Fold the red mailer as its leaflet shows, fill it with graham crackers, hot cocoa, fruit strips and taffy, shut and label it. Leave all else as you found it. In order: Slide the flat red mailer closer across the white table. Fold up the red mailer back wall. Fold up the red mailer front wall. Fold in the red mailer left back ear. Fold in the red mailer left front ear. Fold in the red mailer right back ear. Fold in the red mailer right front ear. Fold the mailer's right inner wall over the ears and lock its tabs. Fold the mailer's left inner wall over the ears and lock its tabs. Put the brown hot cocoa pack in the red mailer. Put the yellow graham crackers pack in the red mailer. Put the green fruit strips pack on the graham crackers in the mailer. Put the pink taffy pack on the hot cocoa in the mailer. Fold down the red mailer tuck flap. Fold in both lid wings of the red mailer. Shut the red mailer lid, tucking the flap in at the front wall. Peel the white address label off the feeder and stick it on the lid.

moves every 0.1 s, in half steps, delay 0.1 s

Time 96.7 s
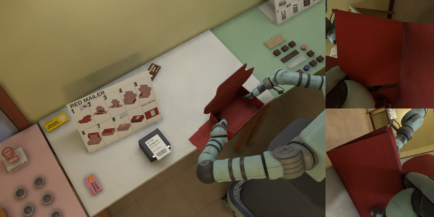C561 R615898491456587523426480435004t510537603i518553604m504555604e720858479 L568901451459576550423500436000t514467603i517457604m505456604e545825359

R492502499516496484500t501512495i499492497m500496498
R493504498514498486500t500510496m500497499
R493508498514498488500t500509496i500493497
R496512498509498492500i500494498m500498499
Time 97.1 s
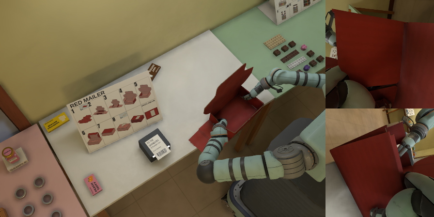C561 R614898491466588531426495433005t511536603i517553604m504554603e716856483 L568901451459576550423500436000t514467603i517457604m505456604e545825359

R497516500505500496500t500509497m500499500
R500520500i500496499
R500522500t502510496m500501500
R500520500502498499500t505513495i500498500m500501501
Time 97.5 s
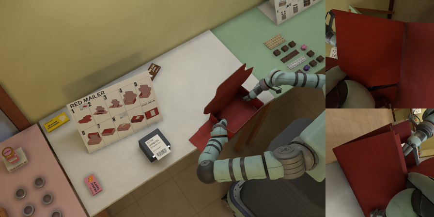C561 R614900491468588534426499433006t509534604i518552603m504554603e715856483 L568901450459576550423500436000t514467603i517457604m505456604e545825359

hold
hold
L498498501500500500500
hold
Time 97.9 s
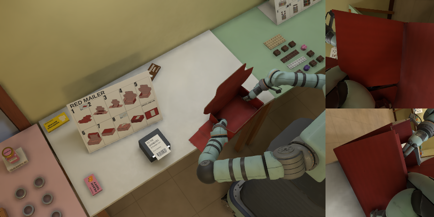C561 R614900491469589534426500432006t509535603i518552604m504555604e714856483 L568901450459576550423500436000t514467603i517457604m505456604e545825359

hold
hold
Lt502484493i499512494m499507497
Lt500497499i500502499m500501499
Lt500501500i499499500m500499500
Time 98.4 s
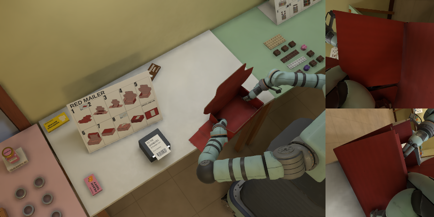C561 R614900491469589534426500432006t509535603i518552604m504555604e714856483 L568901451459576550423500436000t514467603i519458604m505456604e545825359

Lt500501500i497498500m501498500
Lt500501500i498498500m500498500
Lt500502500i499497500m500498500
Lt500505500i499492500m500494500
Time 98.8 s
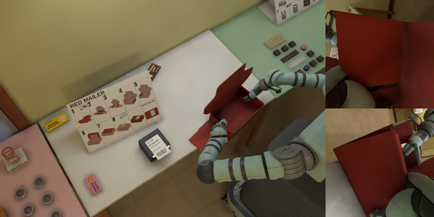C561 R614900491469589534426500432006t509535603i518552604m504555604e714856483 L568901450459576550423500436003t514470603i517455605m505454604e545825359

Lt499506501m499494501
Lt499506501i500494501m499495501
Lt499503501m499497501
hold
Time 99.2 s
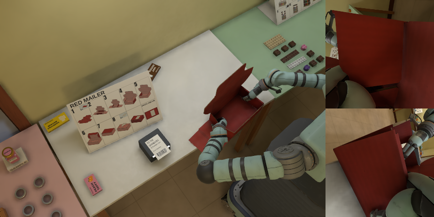C561 R614900491469589534426500432006t509535603i518552604m504555604e714856483 L568901451459576550423500436016t513476604i517447605m505448605e545825359

Li501500500m499499500
L501500502t500504500i501496500m499495500
L500502503t500506500i500493500m499493500
L497504503
hold
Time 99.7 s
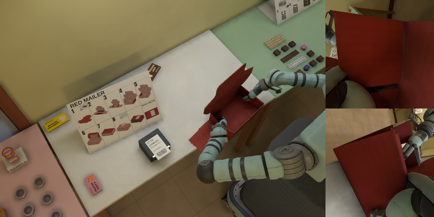C561 R614900491469589534426500432006t509535603i518552604m504555604e714856483 L568901451459576550423501436024t513480605i518443606m503443605e545825360

L500498503t500503500i500498500m500497500
L500492503t500508500i500493500m500492500
L500482503t500513500i500488500m500488500
L500468500i500489500m500489500
